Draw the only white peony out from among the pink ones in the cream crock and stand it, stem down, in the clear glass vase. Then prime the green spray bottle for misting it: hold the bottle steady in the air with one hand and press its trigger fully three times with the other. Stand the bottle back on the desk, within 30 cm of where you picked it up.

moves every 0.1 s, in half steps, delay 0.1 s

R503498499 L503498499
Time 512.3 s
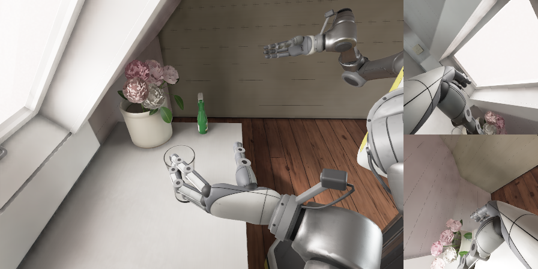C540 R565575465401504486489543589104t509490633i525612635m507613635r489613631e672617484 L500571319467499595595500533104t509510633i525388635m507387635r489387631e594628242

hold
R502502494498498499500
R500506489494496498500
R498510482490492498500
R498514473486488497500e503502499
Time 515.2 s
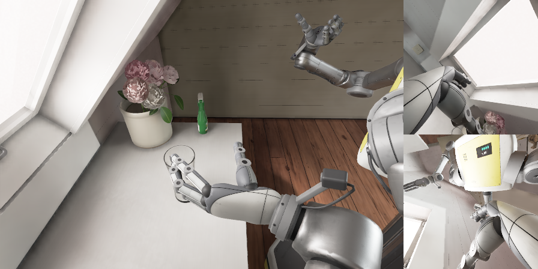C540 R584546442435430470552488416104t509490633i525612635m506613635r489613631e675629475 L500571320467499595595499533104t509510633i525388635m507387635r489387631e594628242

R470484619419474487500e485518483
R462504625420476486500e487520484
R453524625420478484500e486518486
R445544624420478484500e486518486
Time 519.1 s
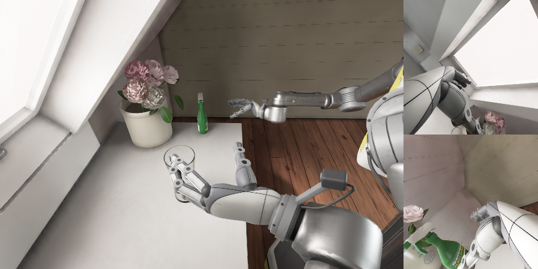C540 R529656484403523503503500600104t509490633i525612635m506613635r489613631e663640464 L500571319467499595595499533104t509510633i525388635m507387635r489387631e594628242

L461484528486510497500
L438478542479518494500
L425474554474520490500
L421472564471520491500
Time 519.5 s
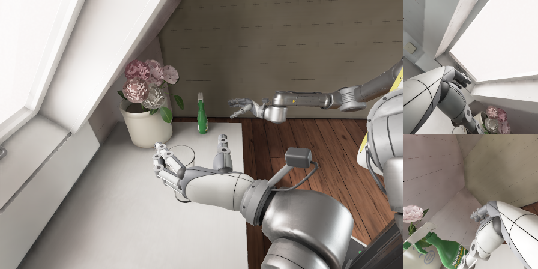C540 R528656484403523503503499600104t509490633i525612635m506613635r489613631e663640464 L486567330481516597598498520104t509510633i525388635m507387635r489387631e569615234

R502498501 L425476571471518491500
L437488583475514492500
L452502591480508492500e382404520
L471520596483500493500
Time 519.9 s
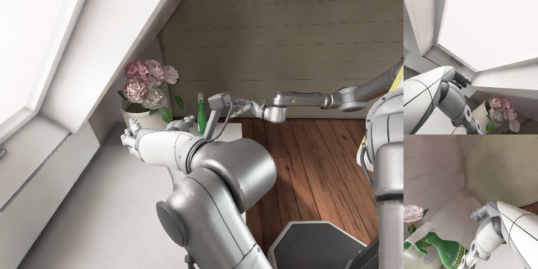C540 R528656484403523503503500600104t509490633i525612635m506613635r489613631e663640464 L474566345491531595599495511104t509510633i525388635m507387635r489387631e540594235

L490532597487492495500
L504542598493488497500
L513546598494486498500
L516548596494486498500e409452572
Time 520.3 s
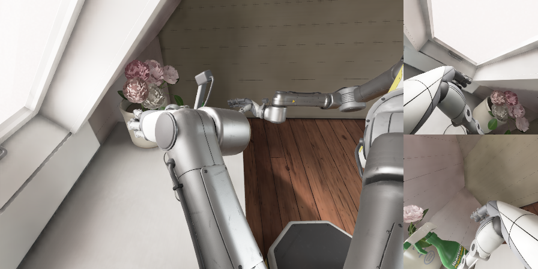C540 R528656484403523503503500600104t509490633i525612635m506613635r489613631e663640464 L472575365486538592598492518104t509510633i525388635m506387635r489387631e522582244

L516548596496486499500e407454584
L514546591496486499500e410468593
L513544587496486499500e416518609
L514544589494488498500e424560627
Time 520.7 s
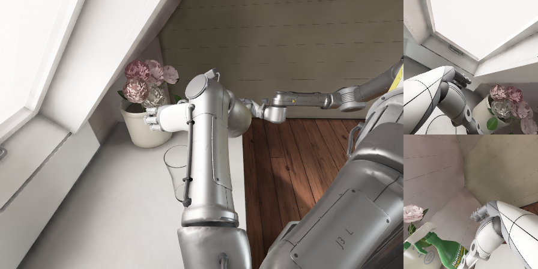C540 R528656484403523503503500600104t509490633i525612635m506613635r489613631e663640464 L474586384477540589596492528104t509510633i525388635m507387635r489387631e504578262

L517548595494488498500e435580638
L515548598494486498500
L517546599494486498500
L517546599494488498500
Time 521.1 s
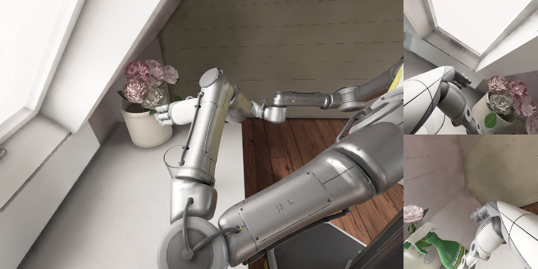C540 R528656484403523503503500600104t509490633i525612635m506613635r489613631e663640464 L475596404470544584592491538104t509510633i525388635m507387635r489387631e493595292

R503498499 L517548599497488497500e476510628
L517548595497488497500e466446624
L513544587496488499500e467418618
L510534568494490498500e481438598
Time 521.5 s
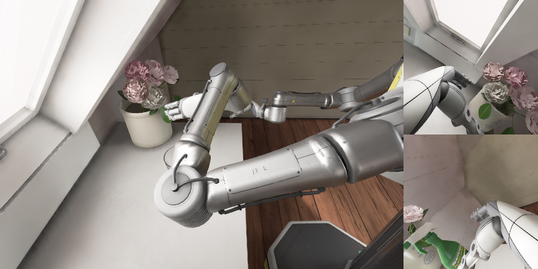C540 R528656484403523503503500600104t509490633i525612635m506613635r489613631e663640464 L478608427462547580588491547104t509510633i525388635m507387635r489387631e487589318

L508522546496494499500e494468569
L505512521496496499500e499488536
Le500498515
hold
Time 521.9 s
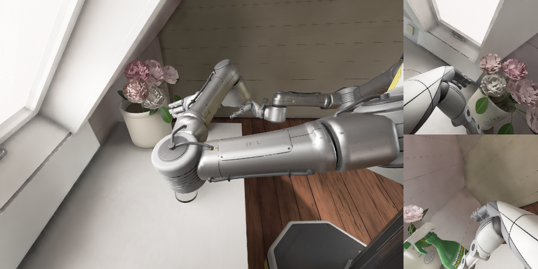C540 R528656484403523503503500600104t509490633i525612635m506613635r489613631e663640464 L478610431460548578586491550104t509510633i525388635m507387635r489387631e486585327

hold
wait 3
L504496500
hold
hold
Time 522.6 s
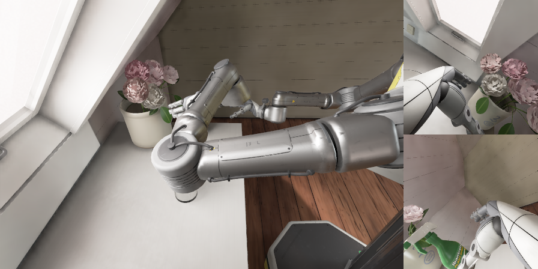C540 R528656484403523503503500600104t509490633i525612635m506613635r489613631e663640464 L478610431461549578587491549104t509510633i525387635m507387635r489387631e486585327

hold
Li500499500
Lt499506498i500492497m500496498r500499499
Lt498516492i500481489m500486492r500491495
Lt497524486i500475481m500478485r500485490
Lt498522484i500481483m500480484r500478484
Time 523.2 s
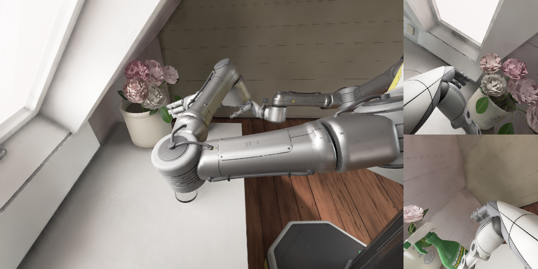C540 R528656484403523503503500600104t509490633i525612635m506613635r489613631e663640464 L478610431461549578587491549104t507526626i525366621m507370624r489375624e486585327

Lt499514488i500491490m500484485r500480483
Li500494493
Lt500504497r500493494
Li500497498
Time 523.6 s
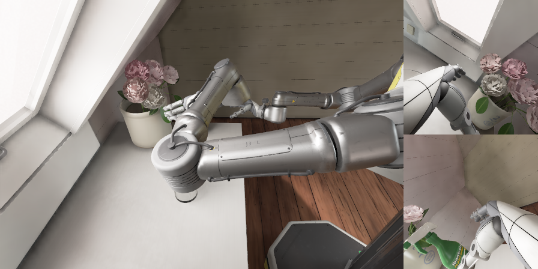C540 R528656484403523503503500600104t509490633i525612635m506613635r489613631e663640464 L478610431461549578587491549104t506538616i525358612m507358612r489358609e486585327

L496498500503498499500t500496502i500503503m500503503r500503503e499496502
L476496506508494497500t501492506i500507507m500506507r500507507e497484503
L455494510513488494500t501490509i500510509m500509509r500510509e495474507
L438492516516484491500t501488508i500510509m500510509r500511509e495466513
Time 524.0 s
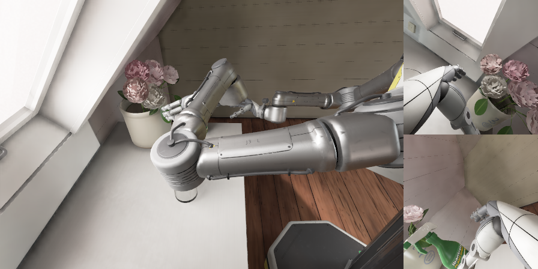C540 R528656484403523503503500600104t509490633i525612635m506613635r489613631e663640464 L471609433457545579583485554104t506530623i525366620m507365620r489366617e485582328

L430490520518482488500t501489506i500511509m500511509r500511509e498478516
L427490521518480488500t501490504i500511508m500511508r500511508
L431492522517482489500i500505504m500506504r500505504
L436496526516484491500i500505503m500505503r500504502
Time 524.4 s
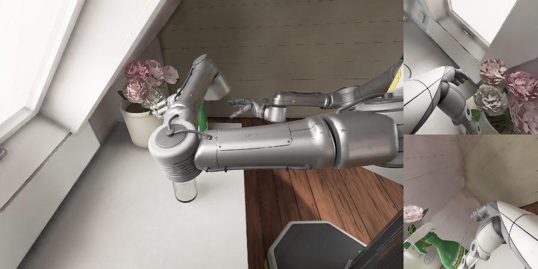C540 R528656484403523503503500600104t509490633i525612635m506613635r489613631e663640464 L455608438451539578574471561104t508518630i525377628m507377629r489377626e485579331

L443502531513486494500t500501499i500501500m500501500r500502501
L455506534508492497500t498499501i500509504m500506503e505496536
L465510534503496497500t500503499i500501501m500501501e505482543
L472512534503498499500t500501499e505478543
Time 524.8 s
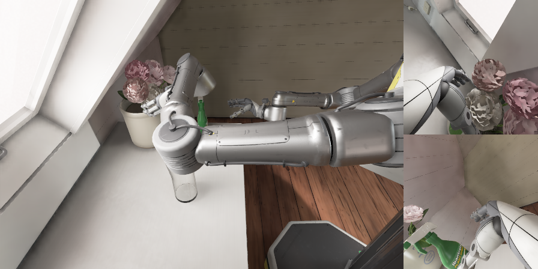C540 R528656484403523503503500600104t509490633i525612635m506613635r489613631e663640464 L445610445447536577569465564104t508519629i525382631m507380631r489379627e486578338

L475514537t500503497e507484543
L476514538t500499500e510492547
L477514536e510490545
L481514531e511488543
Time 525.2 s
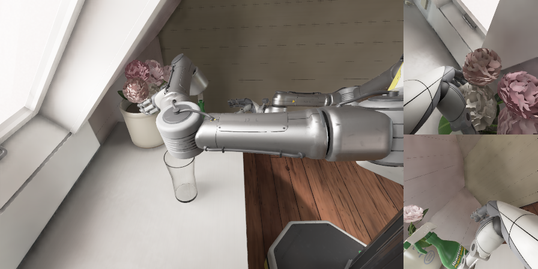C540 R528656484403523503503500600104t509490633i525612635m506613635r489613631e663640464 L440613453447535577569465563104t508519628i525380630m507379631r489379627e487575346

L487508521500500500500e508486533
L496502509e506490524
Le503498510
hold
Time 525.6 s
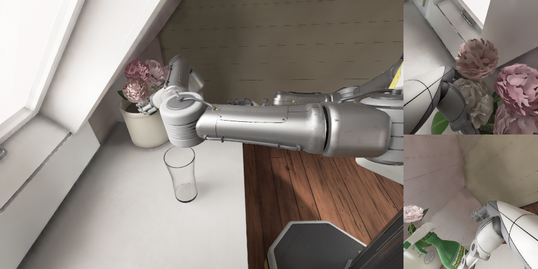C540 R528656484403523503503500600104t509490633i525612635m506613635r489613631e663640464 L438614455447536577569465564104t508518628i525380630m507379631r489379627e488573350

hold
Lt500497502i500502502m500503502r500502502
Lt501493504i500506504m500506504r500506504
Lt501490505i500509505m500509504r500509504
Lt501489503i500511503m500511502r500511503
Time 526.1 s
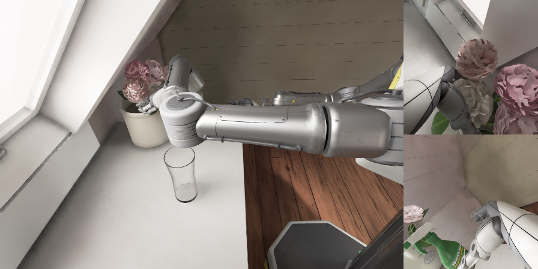C540 R528656484403523503503500600104t509490633i525612635m506613635r489613631e663640464 L438614455447536577569465564104t508512632i525385634m506385634r489385630e488573350

Lt502489502i500511502m500511501r500511501
Lt500502499i500498499m500506500r500506500
Lt499504499i500501500m500501500r500505500
Lt499499500i500504501
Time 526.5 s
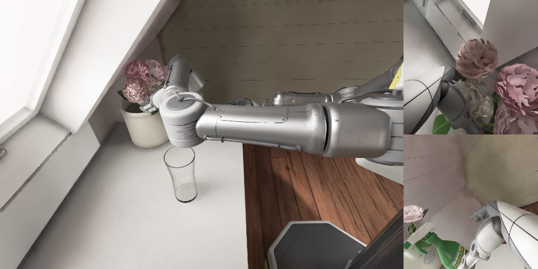C540 R528656484403523503503500600104t509490633i525612635m506613635r489613631e663640464 L438614455447536577569465564102t509510633i525390635m506393635r489395631e488573350

Lt500491502i500508502m500503501
Lt500491502r500501500
L503496499500496500500t500490503i499509501m500507500r500503500
L506492502500488500500t499491503m500507500r500505500e509488527
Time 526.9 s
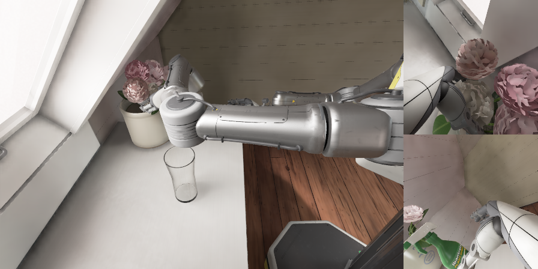C540 R528656484403523503503500600104t509490633i525612635m506613635r489613631e663640464 L438614455447536577569465564097t509507633i525394636m506394636r489397631e488573350

L509486504501480498500t500490503e514472546
L510478506503472499500t500488503i499507501m500505500e520470557
L512476507503470499500t500487503r500501500e526468566
R503498499 L512476507501470498500t500488503e529470567
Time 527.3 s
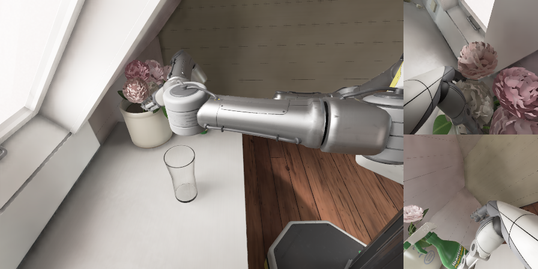C540 R528656484403523503503500600104t509490633i525612635m506613635r489613631e663640464 L439611456434535566556463575098t509508634i525394636m506394635r489401631e491566360

L513474505500470500500t500489502m501506500e532472566
L513472505502472501500t499490502i499508501r500502500e533474563
L514472503503476503500t499491502e532474556
L521474502503480510500t499492501m500506500r500502500e532476551
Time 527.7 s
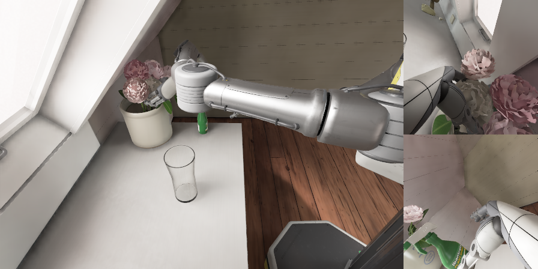C540 R528656484403523503503500600104t509490633i525612635m506613635r489613631e663640464 L441607457423534554542463583094t509506634i525395636m507395635r489401631e497560372

L529476498502486516500t499491502e527478541
L535484494503492520500t499491501r500502500e522480530
L540482490503500525500t499492501e517472522
L548470487502506529500t499492501e516458515
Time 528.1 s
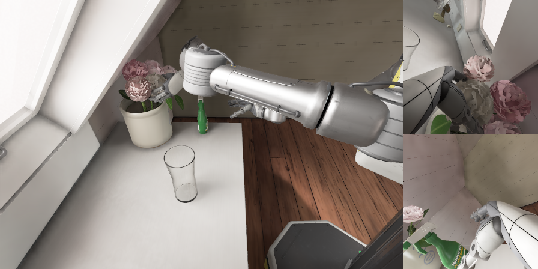C540 R529656484403523503503500600104t509490633i525612635m506613635r489613631e663640464 L446603456415523548539466586093t509505634i525397636m506396635r488402631e501554377

L554456483500512528500t498493501e518438514
L560438478494520526500t498493501e522410504
L560422474492524520500t498493501r501500500e518402488
L556410473488528515500t498493501
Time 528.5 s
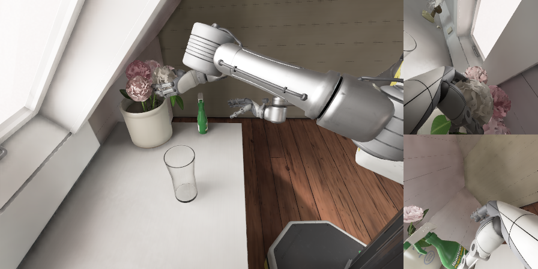C540 R529656484403523503503500600104t509490633i525612635m506613635r489613631e663640464 L458592454419508558555477580092t509505634i525398636m506396635r489403631e505536376

L549402474487528510500t498493501i499504500
L544396476487526506500t497493501
L540402469491518501500t497493501
L536420446495504496500t497493501
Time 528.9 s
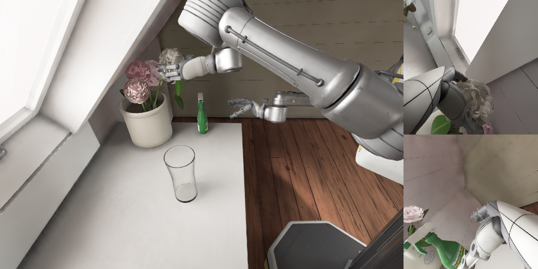C540 R528656484403523503503500600104t509490633i525612635m506613635r489613631e663640464 L470569448431509572571487569092t509505634i525398636m506397635r489403631e505517364

L532442424497486490500t497493501
L527460410501474487500t497493501e508458462
L525472404504466484500t497492501i499506501m501505500r500502500e525446475
L522476401504464484500t497492501e538436480
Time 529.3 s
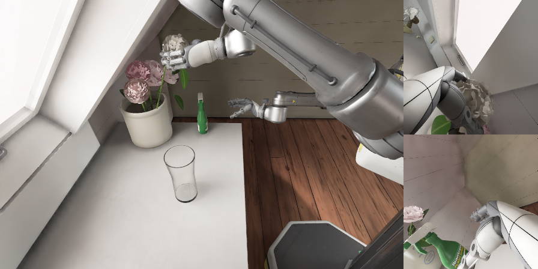C540 R528656484403523503503500600104t509490633i525612635m506613635r489613631e663640464 L475561432424514564562483577092t509505634i525398635m506397635r489403631e508506354

L524474400504462484500t497492501e537440476
L522474399504462484500t497492501e535446471
L520476400505462483500t497491501i500504500e522460461
L520476400505462483500t497491501e514468454
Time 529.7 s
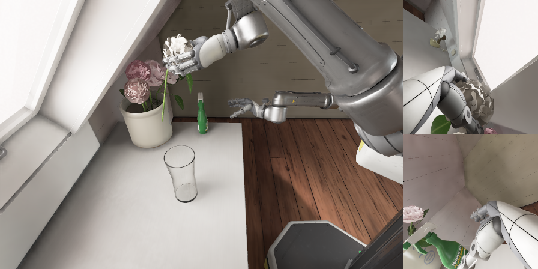C540 R529656484403523503503500600104t509490633i525612635m506613635r489613631e663640464 L479557411412521543538475589091t509505634i525399636m507398635r489403631e515494347

L520478400503464482500t496492501e515470452
L519478402502464484500t496492501i499505501e510476448
L517476412503466486500t496492501e501486449
L501504492500500500500t497492501
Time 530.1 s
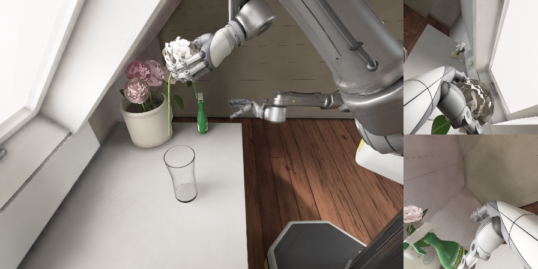C540 R529656484403523503503500600104t509490633i525612635m506613635r489613631e663640464 L482554396408529528519471594090t510505634i525399636m507398635r489404631e517490340

R500500496 L501504492500500500500t497492501
Lt497492501
R499500497 L498500495t497492501
Lt497492501
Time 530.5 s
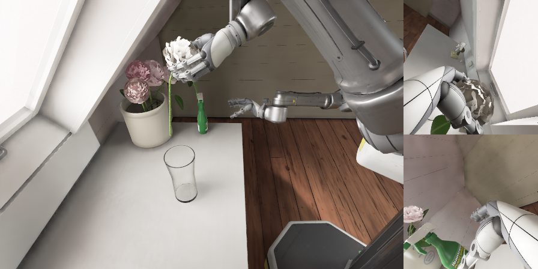C540 R529656484403523503503500600104t509490633i525612635m506613635r489613631e663640464 L482554396408528528519471594090t510505634i525399636m507398635r489404631e516490340

Lt497492501
R500496496e498504506 Lt497492501e503508499
Re496510509 L499498497t497492501e504514495
Re497516514 Lt497492501e506520490
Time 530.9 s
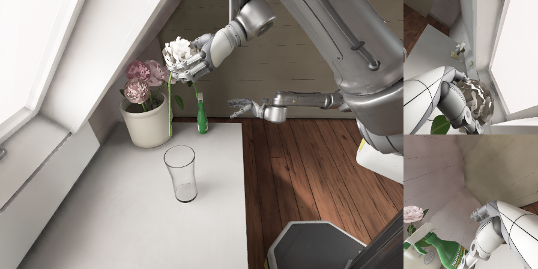C540 R528656484403523503503500600104t509490633i525612635m506613635r489613631e663641465 L482555395408529528519471594090t510505634i525399636m507398635r489404631e517491339

Re496520516 L503496499t497492501e507522488
Re496522516 Lt497492501e510526487
Re494522515 Lt497492501e509526488
Re495520513 Lt497492501e506524490
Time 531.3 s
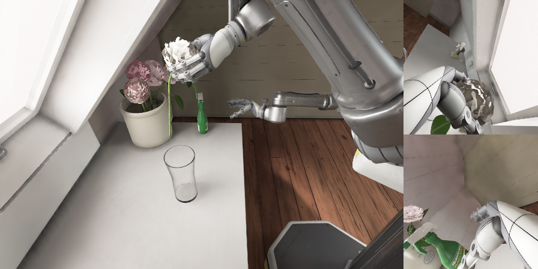C540 R529656484403523503503500600104t509490633i525612635m506613635r489613631e663646468 L482554396408529528519471594090t510505634i525399636m507398635r489404631e519496336

R500498500e496514511 Lt497492501e505520493
Re495510507 L501500498t497492501
Lt497492501
Lt497492501
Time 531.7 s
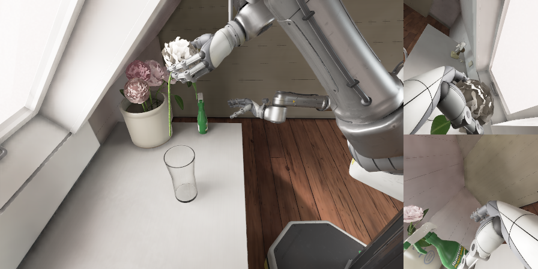C540 R528656484403523503503500600104t509490633i525612635m506613635r489613631e663648469 L482555396408529528519471594090t510505634i525399636m507398635r489404631e520498334

Lt497492501
Lt497492501
Lt497492501
R501500498 L503498493t497492501
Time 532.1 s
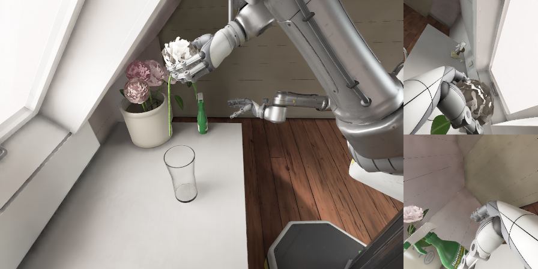C540 R528656484403523503503500600104t509490633i525612635m506613635r489613631e663648469 L482555396408529528519471594090t510505634i525399636m507398635r489404631e520498334

R496502499 L505492472499506497500t497492501
R492504499500498500500 L507488449498510493500t497492501i499504500
R488506497 L510486431497514490500t497492501
R486510499500498500500 L511496429497514492500t497492501
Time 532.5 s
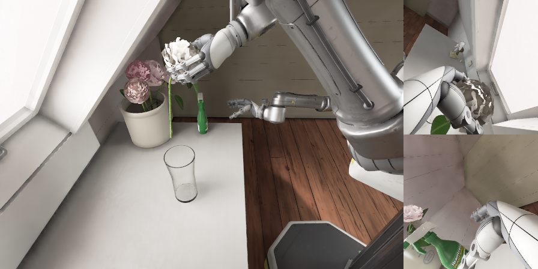C540 R527657484403523502502500600104t509490633i525612635m506613635r489613631e661648469 L483553389411532532523471593090t510505634i525399636m507398635r489404631e519498321

R480514501500498500500 L512522447t497492501
R478516502501496498500 L515552472499502502500t497492501
R474520505 L516570491500496504500t497492501e489508545
R473522504500496500500 L517574500500494506500t497492501
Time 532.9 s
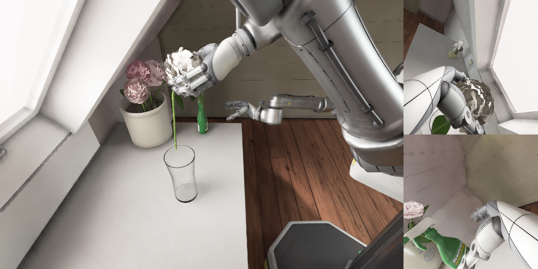C540 R522661484403523500500499600104t509490633i525612635m506613635r489613631e657648468 L486562380413533536527472592090t510505634i525399636m507398635r489404631e516500318

R473522502500496500500 L519574501500494506500t497492501
R474520501500496500500 L519576501500494506500t497492501
R474516501501496498500 L517576500502492507500t497492501
R476516501 L516576502502492507500t497492501e487536594
